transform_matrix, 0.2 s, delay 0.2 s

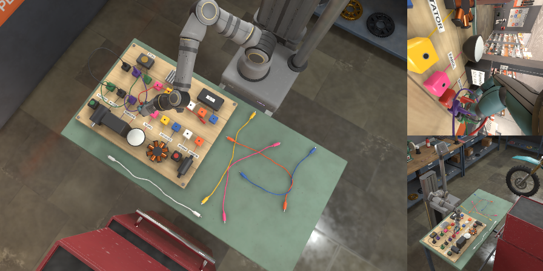R 482 -300 69, -20 -72 -67, 96 -26 0, 2, tips 15 28 104, 13 48 106, 6 38 52. Base. Camera 685 124 1159, -20 -12 -97, -53 85 0
matrix: 0.175 0.965 -0.196 0.482 0.645 -0.263 -0.717 -0.300 -0.743 -0.001 -0.669 0.069; gripper: 0.002; thumb: 0.015 0.028 0.104; index: 0.013 0.048 0.106; middle: 0.006 0.038 0.052
base: 0.000 0.000 0.000

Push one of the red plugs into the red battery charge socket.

matrix: 0.153 0.967 -0.205 0.484 0.660 -0.254 -0.707 -0.303 -0.735 -0.027 -0.677 0.057; gripper: 0.000; thumb: 0.015 0.038 0.101; index: 0.014 0.038 0.102
